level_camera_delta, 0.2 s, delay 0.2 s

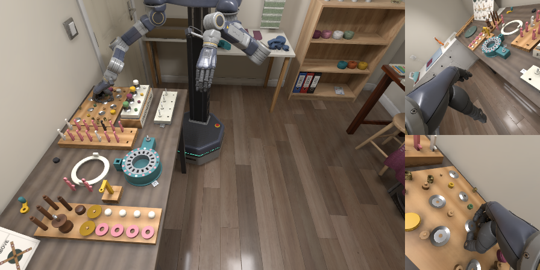R -550 770 994, 0 100 0, -98 0 -22, 17, tips 17 23 107, 18 67 108, 6 43 74, -10 40 66, -21 39 59. L 5 521 828, 0 100 0, 26 0 96, 96, tips 15 12 123, 21 -106 124, 4 -106 125, -13 -107 122, -28 -104 102. Base. Camera 1629, 1 72 69, 100 -1 0

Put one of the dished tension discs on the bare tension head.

R500497500500500500485t500504498i500496498m501500496r500500496l501500496 L500500500 B500500500
